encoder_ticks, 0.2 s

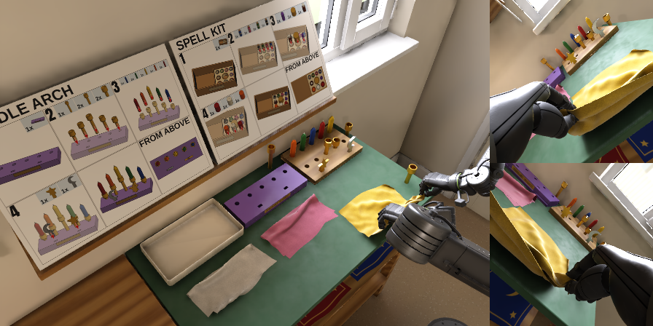R joints 111 31 -128 133 35 -70 116, 457 -81 75, 15 1 -99, 99 6 15, 0, tips 10 41 102, 19 43 106, 2 42 108, -11 38 102, -24 40 92. L joints 118 31 -135 133 37 -67 121, 464 106 83, 15 0 -99, -99 0 -15, 0, tips 13 -47 99, 19 -48 105, 4 -48 105, -11 -42 102, -24 -44 92. Torso joints 651. Base. Camera 203 905 1091, 53 -45 -72, -65 -76 0
3306,2405,589,3556,2451,1246,3364,0,10,41,102,19,43,106,2,42,108,-11,38,102,-24,40,92,3394,2397,507,3562,2474,1288,3419,0,13,-47,99,19,-48,105,4,-48,105,-11,-42,102,-24,-44,92,651,0,0,2048

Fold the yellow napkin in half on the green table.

3324,2402,600,3502,2526,1289,3316,0,19,75,78,14,18,92,6,25,97,-11,38,102,-23,40,92,3381,2421,550,3502,2538,1327,3325,0,18,-71,80,16,-25,93,4,-37,100,-11,-42,102,-23,-45,92,650,0,0,2048
